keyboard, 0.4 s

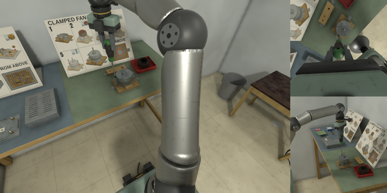R -153 302 564, 0 100 0, 94 0 -34, 31. Base. Camera 541, 0 74 67, 100 0 0

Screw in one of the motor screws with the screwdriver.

> a1 f8 e12 j1 x8
